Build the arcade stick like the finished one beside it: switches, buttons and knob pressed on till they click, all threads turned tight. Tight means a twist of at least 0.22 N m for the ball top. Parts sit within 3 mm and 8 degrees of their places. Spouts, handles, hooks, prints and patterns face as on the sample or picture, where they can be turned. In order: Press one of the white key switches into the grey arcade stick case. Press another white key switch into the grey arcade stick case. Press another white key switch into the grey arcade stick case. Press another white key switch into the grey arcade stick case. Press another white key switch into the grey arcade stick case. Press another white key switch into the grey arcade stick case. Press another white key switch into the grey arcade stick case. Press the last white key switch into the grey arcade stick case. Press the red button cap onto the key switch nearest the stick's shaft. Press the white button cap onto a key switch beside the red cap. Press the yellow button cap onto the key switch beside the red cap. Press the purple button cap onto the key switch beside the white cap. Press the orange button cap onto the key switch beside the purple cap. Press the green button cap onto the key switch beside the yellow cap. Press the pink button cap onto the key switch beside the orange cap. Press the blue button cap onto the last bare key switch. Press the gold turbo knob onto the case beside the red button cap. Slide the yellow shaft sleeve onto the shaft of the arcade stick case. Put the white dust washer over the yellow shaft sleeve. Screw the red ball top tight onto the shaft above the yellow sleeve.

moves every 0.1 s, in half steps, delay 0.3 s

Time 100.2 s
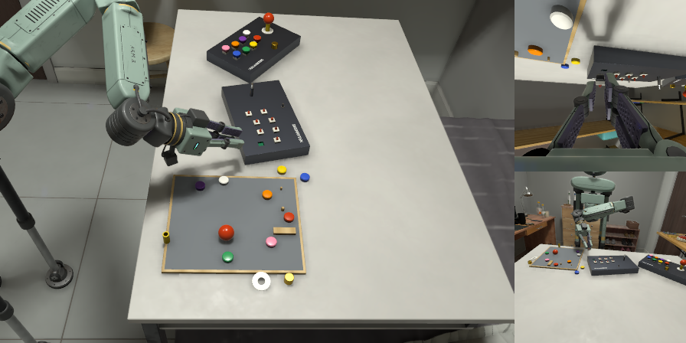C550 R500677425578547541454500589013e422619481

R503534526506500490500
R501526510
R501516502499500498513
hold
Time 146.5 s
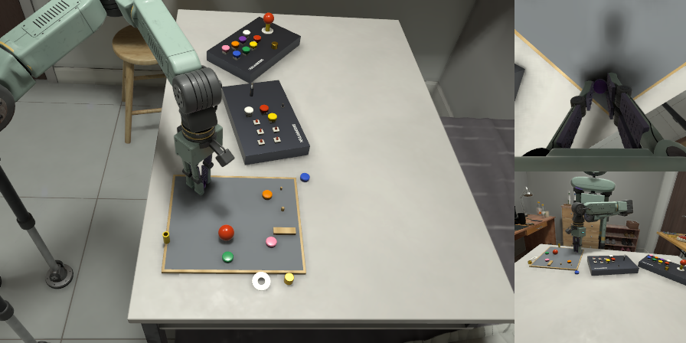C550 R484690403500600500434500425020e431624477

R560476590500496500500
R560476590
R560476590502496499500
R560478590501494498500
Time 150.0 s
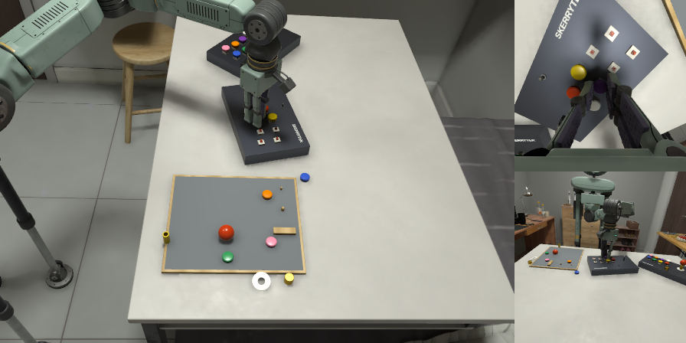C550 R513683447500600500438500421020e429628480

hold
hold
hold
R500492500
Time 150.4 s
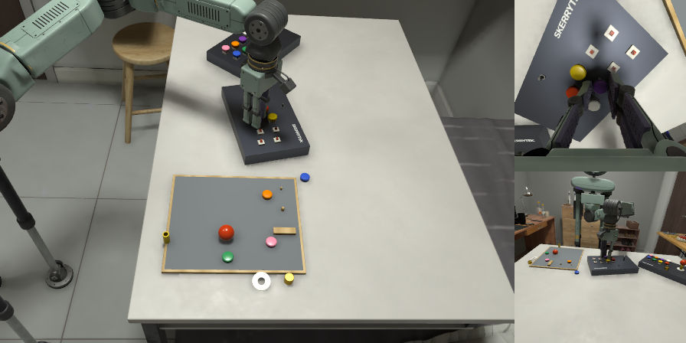C550 R513683447500600500438500421026e429628480

R501482496500500500508
R502476479500498500500
R505476457500496500500
R510484429500494500500
R513496410500492500500
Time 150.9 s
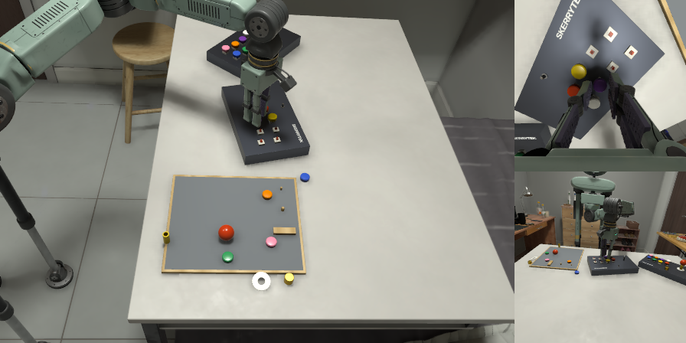C550 R513680445500600500439500421031e430627479

R516506398500492500500
R515514394500490500500
R515520396500490500500
R515526396500490500500
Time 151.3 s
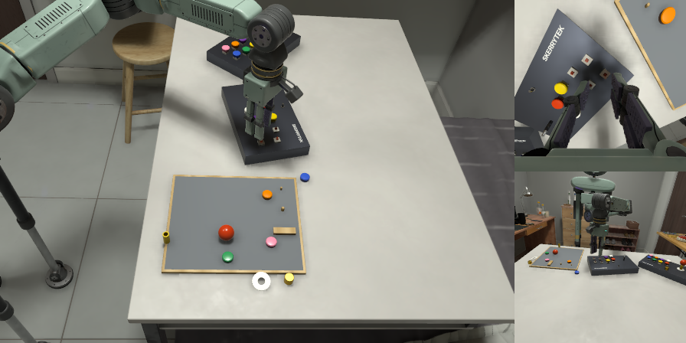C550 R516679428500600500443500418034e437625472

R514528401499490498500
R512528414499490498500
R509520435
R507514457
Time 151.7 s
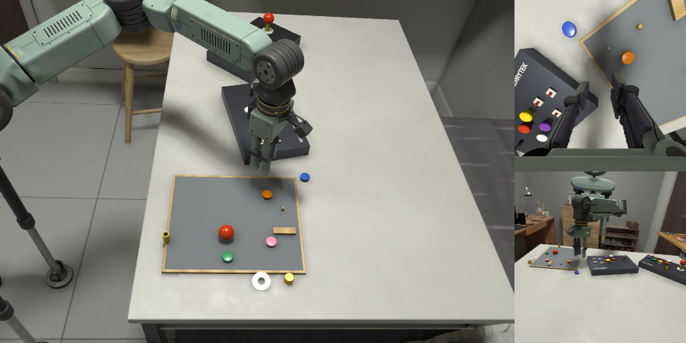C550 R519684407500600500449500414034e446626461

R503506481
hold
hold
hold
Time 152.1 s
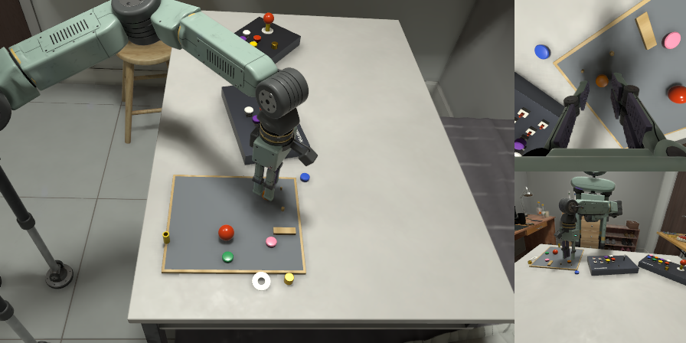C550 R520687397500600500451500413034e451627455

hold
R500506500
R499512498
R499520498
R500522500
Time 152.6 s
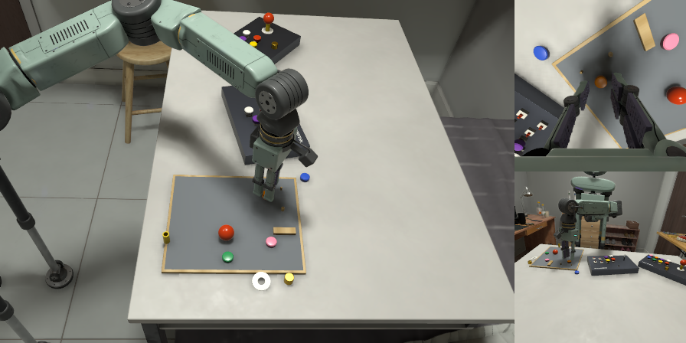C550 R520687397500600500451500413034e450627455

R500518500
R500512500500500500479
R500508500
R498506501
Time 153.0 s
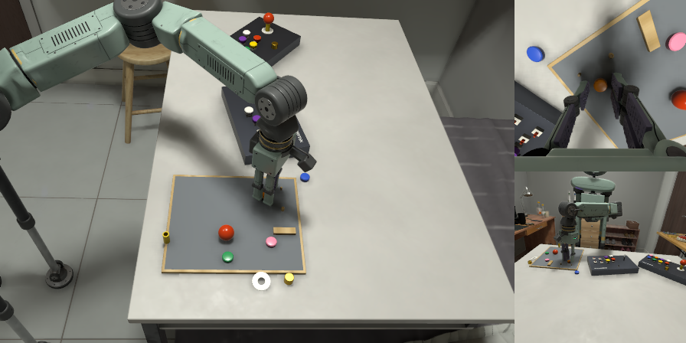C550 R520691397500600500451500413034e451629456

hold
hold
hold
hold
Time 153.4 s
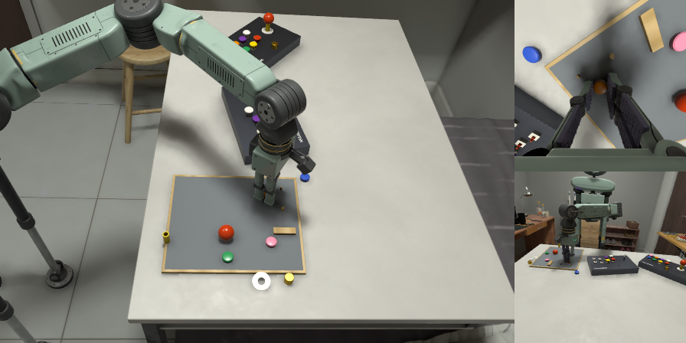C550 R520692397500600500451500413021e451630456

R500500500500500500490
hold
hold
R501492502
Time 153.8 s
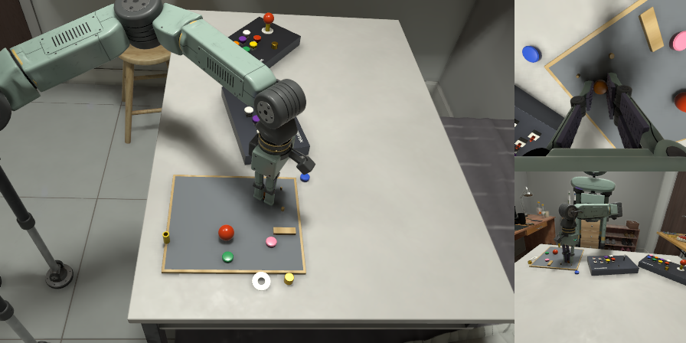C550 R520692397500600500451500413020e451630456

R500480506500502500500
R498466523500508500500
R496460545500514500500
R493460572500520500500
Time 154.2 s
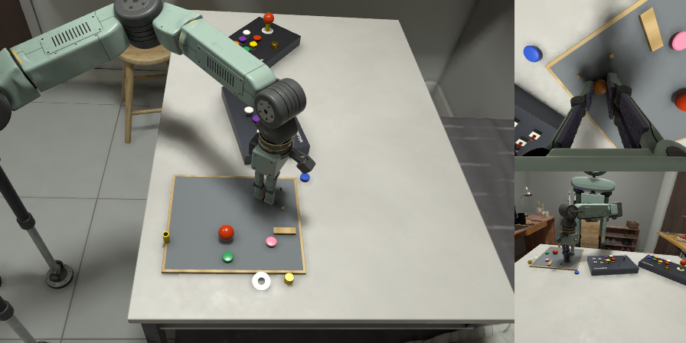C550 R520690397500600500451500413020e450629456

R489464596500526500500
R488468607500530500500
R488474609501532502500
R488484603501530502500
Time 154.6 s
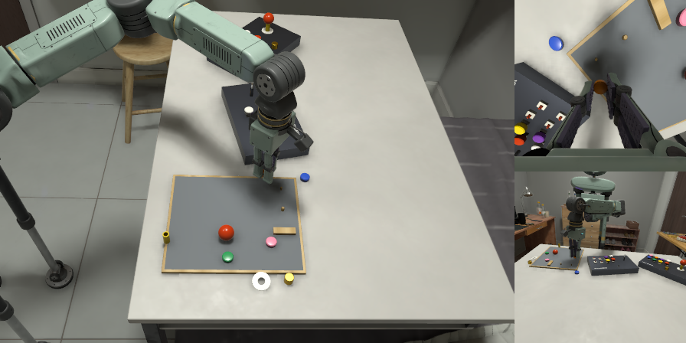C550 R518682411501600500439500421020e444626464

R490492594500528500500
R492498569500520500500
R495500541500512500500
R498502517
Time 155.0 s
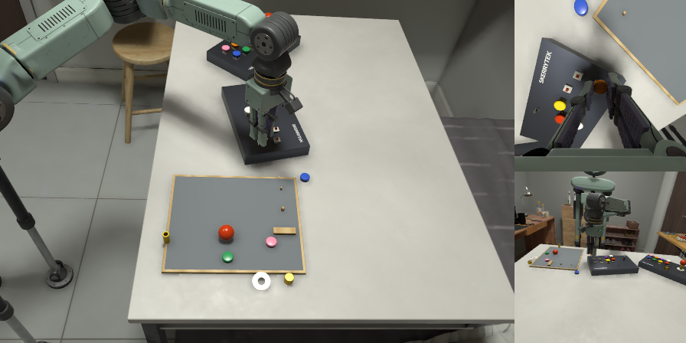C550 R516678433500600499423500436020e435626473

R500502506502502499500
hold
hold
hold
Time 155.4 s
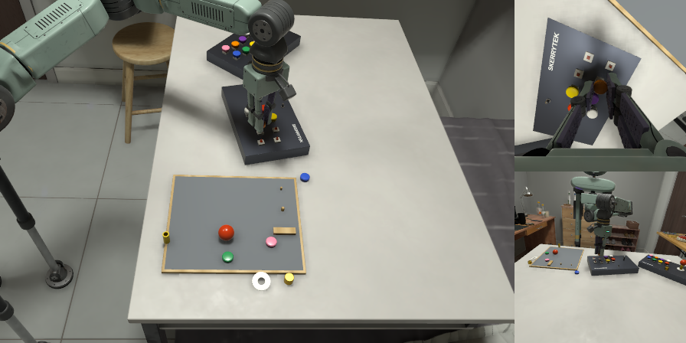C550 R515679438500600500420500440020e433627476

R500510500
R501518504
R501522504
R501516502
R500508500
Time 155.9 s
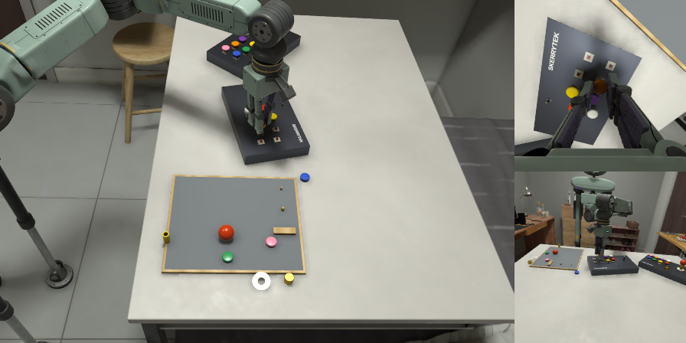C550 R515680438500600500420500440020e433627476

hold
hold
R500508500
R500518500
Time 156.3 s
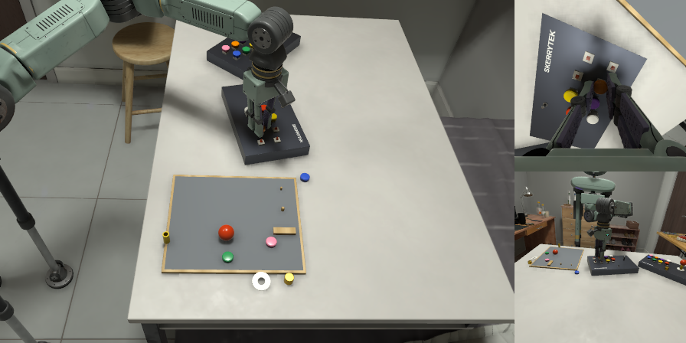C550 R516683439501600500420500440020e433628476

R500524500
R500532500
R500540500
R500546500
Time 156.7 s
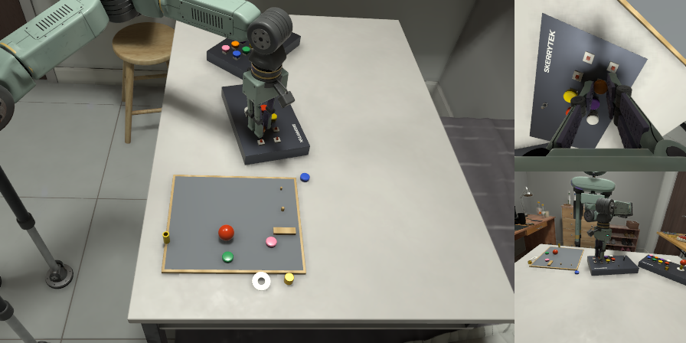C550 R516683439501600500420501440020e433629477

R500548500
hold
hold
R500526500
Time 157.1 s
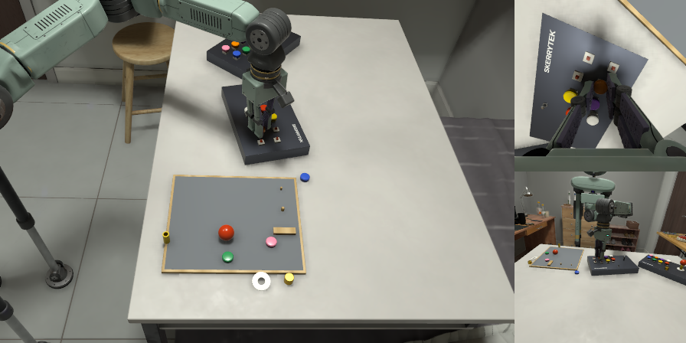C550 R516683439502600500420502440020e433629477

R500506500499500504510
R500502500499500504506
hold
hold
hold
